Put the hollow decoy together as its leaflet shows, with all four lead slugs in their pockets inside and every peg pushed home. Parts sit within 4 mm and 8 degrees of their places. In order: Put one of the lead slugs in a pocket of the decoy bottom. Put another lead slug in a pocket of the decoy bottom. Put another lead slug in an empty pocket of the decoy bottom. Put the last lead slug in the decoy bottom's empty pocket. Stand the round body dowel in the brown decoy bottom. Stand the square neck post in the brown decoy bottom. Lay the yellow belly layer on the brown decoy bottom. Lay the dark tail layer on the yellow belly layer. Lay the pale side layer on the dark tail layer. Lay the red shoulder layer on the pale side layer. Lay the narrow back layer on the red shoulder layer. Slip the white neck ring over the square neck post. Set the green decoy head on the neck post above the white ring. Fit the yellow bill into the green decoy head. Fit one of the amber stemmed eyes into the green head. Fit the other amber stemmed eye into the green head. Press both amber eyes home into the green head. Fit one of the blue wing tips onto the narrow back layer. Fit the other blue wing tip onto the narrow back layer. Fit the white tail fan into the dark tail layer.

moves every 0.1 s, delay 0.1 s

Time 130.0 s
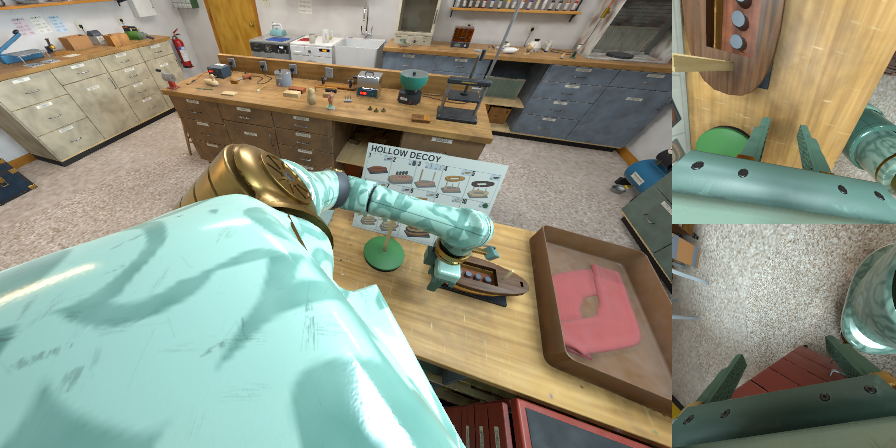C548 R526690148474589463476531592110e480602156 L562639321501600500468501405039e495582350 E569548

L431503511500499501500
L434503517
L439503522
L445502527
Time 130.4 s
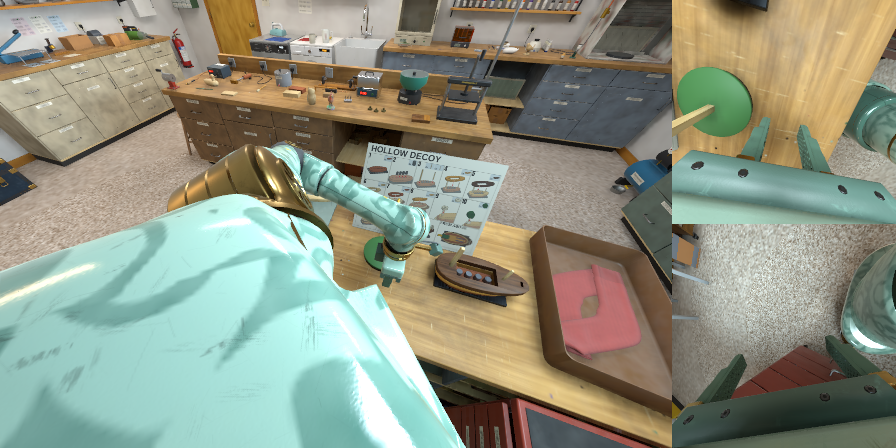C548 R526690148474589463476531592110e480602156 L533640325501600500469501405039e471569358 E569548

L451502531
L457502537
L462502542500499501500
L466502547
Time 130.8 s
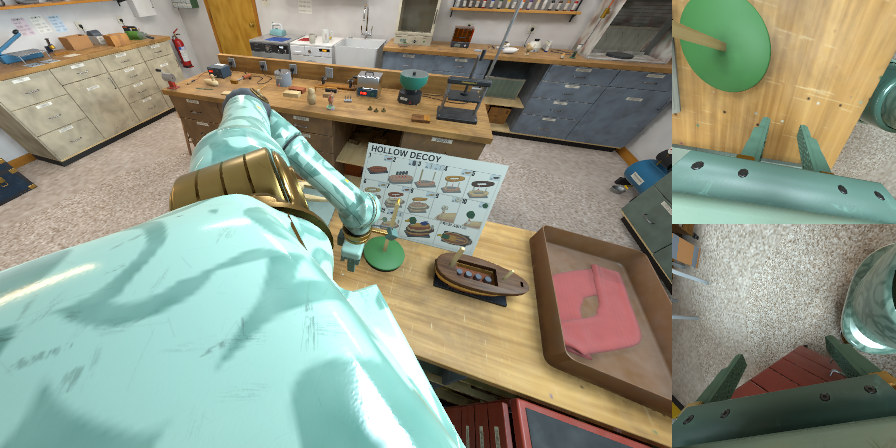C548 R526690148474589463476531592110e480602156 L514641336500600500469500405039e458544361 E569548

L470502551
L476501552499499500500
L482501551
L487502550
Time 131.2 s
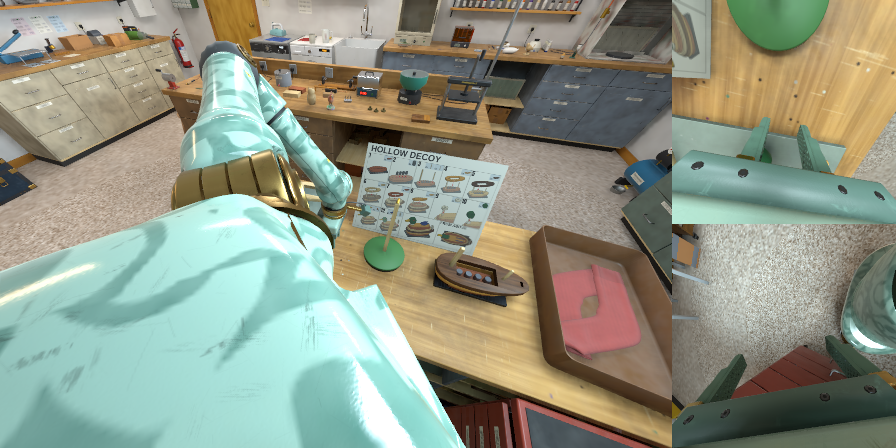C548 R526690148474589463476531592110e480602156 L499642360500600500471500404039e456529360 E569548

L490502552501500500500
L492502555
L494501558
L495501557500500500500
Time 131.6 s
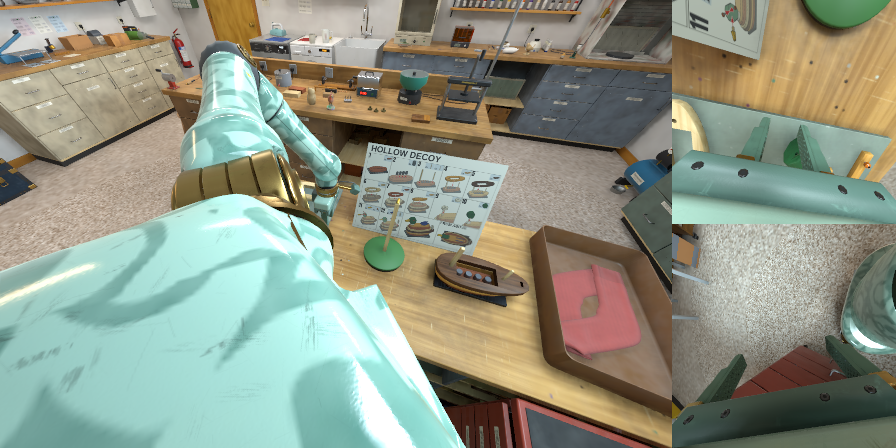C548 R526690148474589463476531592110e480602156 L494643383500600500471500404039e456531361 E569548

L497502556500499500500
L497503550
L497504542
L498505531
